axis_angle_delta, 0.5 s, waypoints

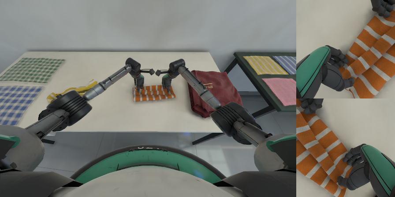R 537 -133 810, -36 -12 -92, 88 27 -38, 40, tips 15 19 124, 21 75 125, 4 74 125, -13 75 122, -27 77 109. L 537 60 811, -38 10 -92, -89 23 39, 40, tips 15 -19 125, 21 -75 125, 4 -75 125, -13 -75 122, -28 -77 109. Base. Head 0 54. Camera 93 0 1370, 54 0 -84, 0 -100 0

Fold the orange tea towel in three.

right position: -1.0 -0.1 0.0; rotation: 0.12 0.98 -0.17 0.2; gripper: 4.1; thumb: 0.0 0.0 0.0; index: 0.0 0.0 0.0; middle: 0.0 0.0 0.1; little: 0.0 0.0 0.0
left position: -0.8 0.0 0.0; rotation: -0.02 0.99 -0.11 0.2; gripper: 4.1; thumb: 0.0 0.1 0.0; middle: 0.0 0.0 0.0; little: 0.0 0.0 0.0
base: 0.0 0.0 0.0
